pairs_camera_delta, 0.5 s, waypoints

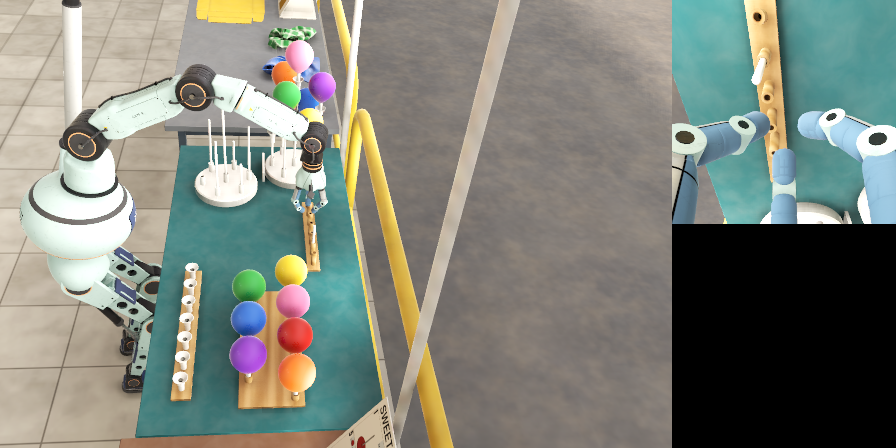R -86 -54 1985, -10 75 65, -87 -38 30, 24, tips 0 -20 146, 17 10 147, -17 10 146. Base. Camera 1435, 8 -76 -65

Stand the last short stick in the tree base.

position x=+23 y=+31 z=-6 rotation rx=-0.7 ry=+1.2 rz=+0.0 grip=+1 thumb thumb_x=+0 thumb_y=-1 thumb_z=+0 index index_x=+1 index_y=+0 index_z=+0 middle middle_x=+0 middle_y=+0 middle_z=+0
